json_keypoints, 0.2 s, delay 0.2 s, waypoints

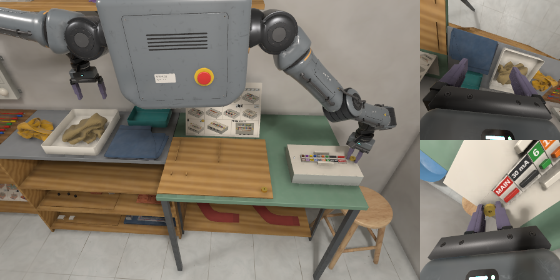R 174 -728 81, 1 0 -100, 69 72 1, 26. L 310 436 378, 0 0 -100, 0 100 0, 94. Base. Camera -668 -64 926, 77 0 -64, -2 -100 -3
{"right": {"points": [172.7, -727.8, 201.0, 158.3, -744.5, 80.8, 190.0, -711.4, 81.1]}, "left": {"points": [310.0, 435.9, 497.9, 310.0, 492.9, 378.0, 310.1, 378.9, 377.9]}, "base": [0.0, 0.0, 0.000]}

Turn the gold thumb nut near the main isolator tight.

{"right": {"points": [172.4, -726.9, 201.2, 164.5, -726.9, 81.0, 184.5, -728.2, 81.4]}, "left": {"points": [309.9, 435.8, 497.7, 309.9, 492.8, 377.7, 309.9, 378.8, 377.7]}, "base": [0.1, 0.4, 0.000]}
